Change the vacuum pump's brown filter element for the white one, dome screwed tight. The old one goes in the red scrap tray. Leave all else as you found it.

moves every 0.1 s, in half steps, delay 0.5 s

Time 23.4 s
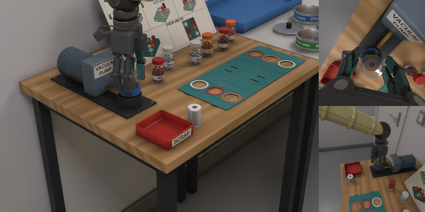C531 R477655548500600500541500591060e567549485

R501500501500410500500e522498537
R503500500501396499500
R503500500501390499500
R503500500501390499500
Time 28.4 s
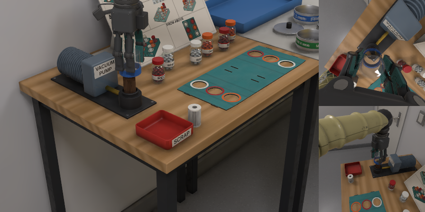C531 R479638548499600500540500592052e599565532

R568520503499580499500e555464508
R550542503500558500500e534486507
R530560500500534500500e513506509
R513572501499516499500e496522510
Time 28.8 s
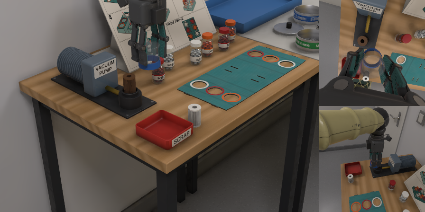C531 R492636549499600500579500561052e610557535

R503576500e489532512
R501568499
R500548500
R499524499
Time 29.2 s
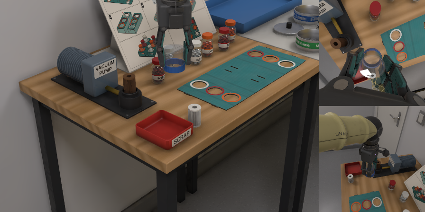C531 R508643550499600500600501504052e622551538

hold
hold
hold
R500514500
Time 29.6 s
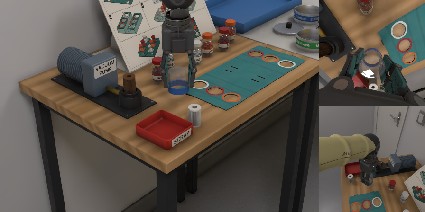C531 R509657550500600499600500499052e620556540

R497528500
R497528500
R500518500
R501510499
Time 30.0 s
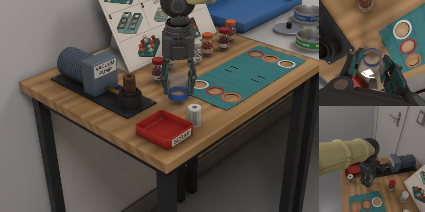C531 R509660550500600500600500499052e619557540

R500504500500500500520
hold
R500500500
hold
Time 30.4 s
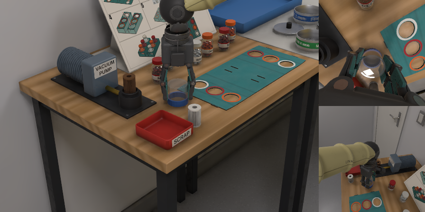C531 R508665550500600499600500499052e618559541

hold
hold
hold
R500476500
